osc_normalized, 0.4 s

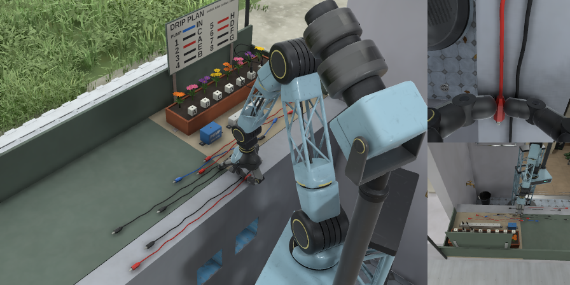R 428 -305 916, -1 -11 -99, 96 -26 2, 7, tips 0 -15 156, 30 121 160, 0 15 158, -30 118 163. Camera -88 957 2276, 36 -67 -65, -88 -47 0

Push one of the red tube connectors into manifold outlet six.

[0.000, 0.000, 0.000, 0.000, 0.000, 0.000, 1.00, 0.000, 0.006, -0.004, 0.000, -0.022, 0.016, 0.000, -0.006, 0.001, 0.000, -0.030, 0.026]
